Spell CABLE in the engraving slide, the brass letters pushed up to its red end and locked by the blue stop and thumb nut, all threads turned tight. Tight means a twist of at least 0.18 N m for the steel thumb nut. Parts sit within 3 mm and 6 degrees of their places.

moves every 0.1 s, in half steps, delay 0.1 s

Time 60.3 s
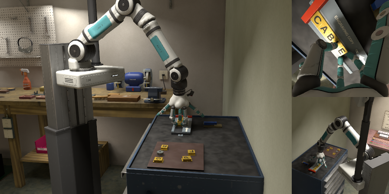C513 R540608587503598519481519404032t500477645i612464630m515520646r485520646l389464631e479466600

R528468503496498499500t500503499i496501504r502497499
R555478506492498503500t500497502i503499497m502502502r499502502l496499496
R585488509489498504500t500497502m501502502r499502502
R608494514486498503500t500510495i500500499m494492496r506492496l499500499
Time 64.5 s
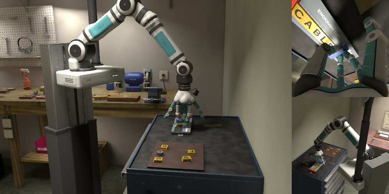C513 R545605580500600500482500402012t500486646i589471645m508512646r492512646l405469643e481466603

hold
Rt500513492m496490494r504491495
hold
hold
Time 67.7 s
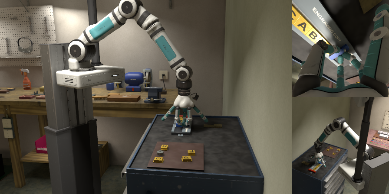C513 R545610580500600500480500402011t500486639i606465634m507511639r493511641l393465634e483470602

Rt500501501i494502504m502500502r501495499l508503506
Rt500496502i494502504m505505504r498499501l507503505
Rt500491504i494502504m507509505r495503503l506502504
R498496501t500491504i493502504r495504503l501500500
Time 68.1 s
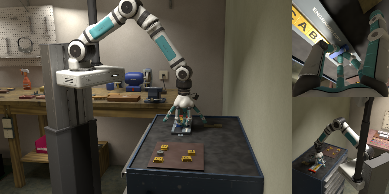C513 R545610580500600500480500402019t500481643i599468640m511515643r491512643l403468642e483469602

R498494501t500496502i496502502m503504502r496507502l497499497
R497482499t500496502i513496491m502503502r496508502l484495487
R494468496500498500500i514496491
R490462484500488500500i512496491
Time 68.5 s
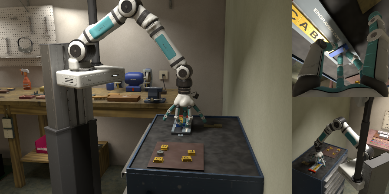C513 R545608580500600500480500402033t500475646i603467638m515520646r486519646l395466635e482469602

R483466470502474499500i507498494
R474480443502456499500l498499498
R465490423500438500500
R458498409500426500500
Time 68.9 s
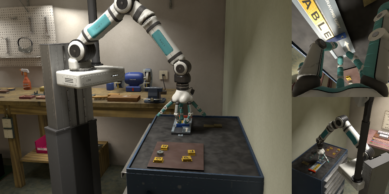C513 R540603569500600500512500401036t500474646i612464630m515521647r485521646l388463629e477465597

R454498402500420500500
R452498398500418500500
R454498397499416498500
R455498399499416498500
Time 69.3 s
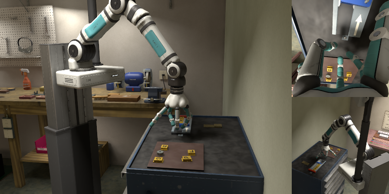C513 R531603547500600501565500424036t500474647i612464630m515521647r485521646l388463629e472466587

R455498399498416501500
R452498398498416501500
R452498396500414500500
R453498395500414500500
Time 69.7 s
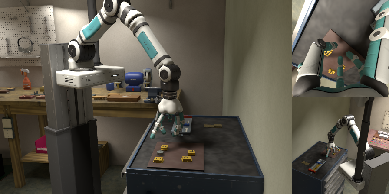C513 R521602525500600501597500477036t500474647i612464630m515521647r485521646l388463629e467470576

R455500399500418500500
R459502411497426499500
R466510431497442499500
R476520455498460501500
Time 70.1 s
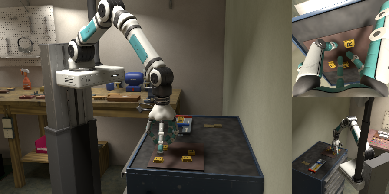C513 R514603507500600500597500525036t500474647i612464630m515521647r485521646l388463629e464475569

R488528477500478500500
R495526491
R497514499
R498502501
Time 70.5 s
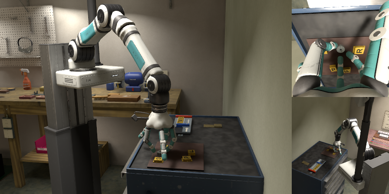C513 R512609503500600501592500539036t500474647i612464630m515521647r485521646l388463629e463481564

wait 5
R499498503
hold
R499498503
hold
hold
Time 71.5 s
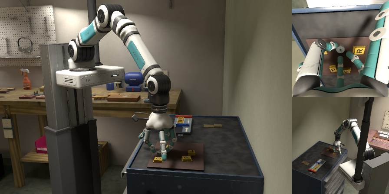C513 R512609503500600500592500539036t500474647i612464630m515521647r485521646l388463629e463481564

R498510501t500501500m500499500
R496520501t500504500m498496500r502497500
R496516501t500505500m497496500
R498506501t500505500m497496500r502496500
Rt500505500m497496500r503496500
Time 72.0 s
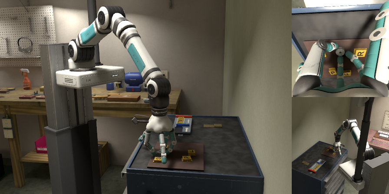C513 R512612503500600501592500539029t500478647i612464630m513518647r486519646l388463629e464483563

hold
Rt500506497m496495497r503496498l500500501
R498496501t500517490i498501502m490487491r509488492l503501503
R498484501t500524483i494502505m486481485r513482486l506502505
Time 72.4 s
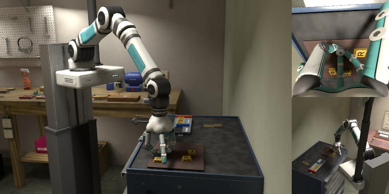C513 R512612503500600500592500539022t500482646i612464630m511515647r488516646l387463629e464483564

R499468503500498500500t500521486i492502507m488483487r512484488l506502505
R501456510500492500500t500520487m489483488r511485489l506502505
R507456521500484500500t500522486i494502505m488481487r512484488l506502505
R518468540500468500500t500523485i495502504m488481486r513483487l506502504
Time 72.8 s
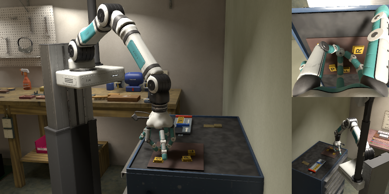C513 R512606504500600500591500542020t500483645i605466636m510515646r489515645l394466635e463477566

R527484560500450500500i496501503l506502504
R537494584500432500500l506502504
R545496601500420500500l506502504
R550496608500414500500t500522485i499500501l507502504
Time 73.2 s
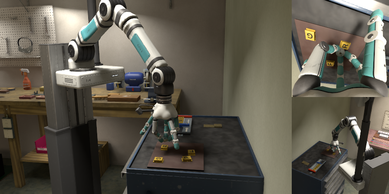C513 R518603516500600500572500570019t500483645i601467639m510515646r489515645l401468640e465473572

R550498610502410499500l507502504
R550498610502410499500
R548498608502410499500m488480486l504502502
R550498608501410497500
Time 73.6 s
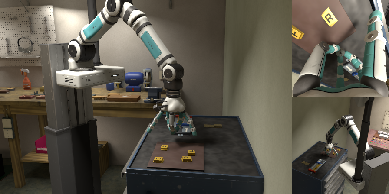C513 R531603542499600500506500600019t500483645i600467640m510515646r489515645l409470644e473467586

R550498608501410497500
R548498608500412500500
R547498605500414500500
R541498589502426499500
